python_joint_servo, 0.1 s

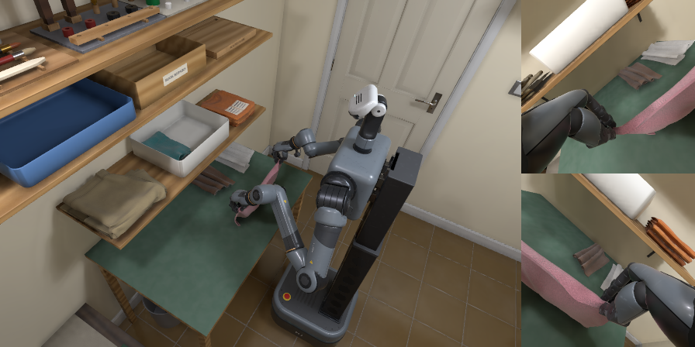R joints -1 48 -38 144 4 -83 54, 422 -153 237, 5 -1 -100, 100 6 5, 0, tips 18 36 123, 24 52 125, 6 54 126, -13 48 121. L joints -13 37 -19 144 11 -79 32, 428 207 242, 6 -2 -100, -99 11 -6, 0, tips 16 -40 124, 24 -56 126, 6 -58 124, -13 -49 121. Torso joints 748. Base. Camera -8 998 1365, 29 -64 -71, -88 -47 7
right.servo_j([-0.012, 0.832, -0.657, 2.514, 0.068, -1.456, 0.948])
right.gripper.move(0.000)
right.move_thumb(0.018, 0.036, 0.123)
right.move_index(0.024, 0.052, 0.125)
right.move_middle(0.006, 0.054, 0.126)
right.move_ring(-0.013, 0.048, 0.121)
left.servo_j([-0.228, 0.640, -0.334, 2.519, 0.188, -1.377, 0.558])
left.gripper.move(0.000)
left.move_thumb(0.016, -0.040, 0.124)
left.move_index(0.024, -0.056, 0.126)
left.move_middle(0.006, -0.058, 0.124)
left.move_ring(-0.013, -0.049, 0.121)
torso.move(0.748)
base.move(0.000, 0.000, 0.000)

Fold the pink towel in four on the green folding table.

right.servo_j([0.072, 0.758, -0.704, 2.508, 0.053, -1.559, 0.956])
right.move_thumb(0.021, 0.068, 0.108)
right.move_index(0.022, 0.030, 0.115)
right.move_middle(0.006, 0.041, 0.119)
left.servo_j([-0.223, 0.332, -0.206, 2.517, 0.148, -1.519, 0.261])
left.move_thumb(0.021, -0.074, 0.106)
left.move_index(0.022, -0.029, 0.114)
left.move_middle(0.006, -0.050, 0.120)
